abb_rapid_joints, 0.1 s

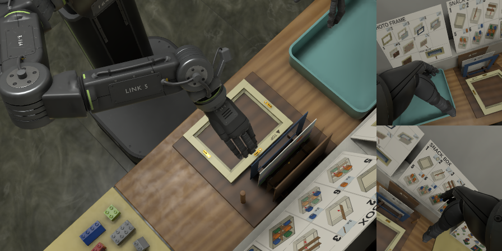R joints 118 28 -110 97 78 -67 73, 580 -71 385, 0 0 -100, 100 0 0, 81, tips 13 -10 103, 18 89 104, 3 90 105, -11 90 102, -24 88 86. L joints 46 75 -37 118 79 -69 56, 481 284 315, -9 -43 -90, -97 -15 17, 81, tips 13 10 103, 18 -89 104, 3 -90 105, -11 -90 102, -24 -88 86. Torso joints 769. Base. Camera 860 -317 1457, -31 16 -94, 68 73 -10
T_ROB_R: MoveAbsJ [117.8,28.3,-109.8,97.4,77.9,-67.5,73.0], vmax, fine, tool0;
T_ROB_R: g_MoveTo 80.6;
T_ROB_R: Set_thumb [12.5,-10.4,103.3];
T_ROB_R: Set_index [17.7,89.0,104.3];
T_ROB_R: Set_middle [3.3,89.6,105.3];
T_ROB_R: Set_ring [-10.5,89.9,102.2];
T_ROB_R: Set_little [-23.7,87.8,85.8];
T_ROB_L: MoveAbsJ [46.0,75.3,-36.9,118.0,78.7,-69.3,56.2], vmax, fine, tool0;
T_ROB_L: g_MoveTo 80.6;
T_ROB_L: Set_thumb [12.6,10.3,103.3];
T_ROB_L: Set_index [17.7,-89.0,104.3];
T_ROB_L: Set_middle [3.3,-89.5,105.3];
T_ROB_L: Set_ring [-10.6,-90.1,102.1];
T_ROB_L: Set_little [-23.7,-87.9,85.7];
Set_torso [769.5];
Set_base [0.0,0.0,0.0];

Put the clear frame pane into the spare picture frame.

T_ROB_R: MoveAbsJ [117.9,28.4,-109.8,97.5,78.0,-67.5,72.9], vmax, fine, tool0;
T_ROB_L: MoveAbsJ [60.6,61.2,-55.1,118.5,71.4,-71.4,67.7], vmax, fine, tool0;
Set_base [0.1,0.0,0.0];
